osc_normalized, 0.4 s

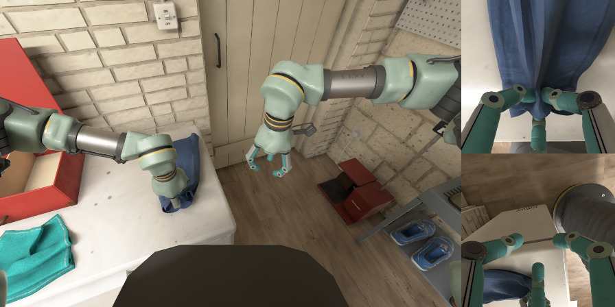R 448 -104 171, 0 0 -100, -94 35 0, 44, tips 0 -30 146, 26 15 147, -26 15 147. L 418 172 46, 10 4 -99, 76 -65 5, 4, tips 0 11 143, 8 -3 142, -8 -4 142. Base. Head 0 48. Camera 106 1 603, 66 0 -75, 0 -100 0

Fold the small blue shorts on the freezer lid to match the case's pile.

[0.000, 0.000, 0.000, 0.000, 0.000, 0.000, 0.38, 0.000, 0.000, 0.000, 0.000, 0.000, 0.000, 0.000, 0.000, 0.000, -0.193, -0.053, -0.062, 0.000, 0.000, 0.000, 0.87, 0.000, 0.000, 0.000, 0.000, 0.000, 0.000, 0.000, 0.000, 0.000, 0.000, 0.000, 0.000, 0.000, 0.000]
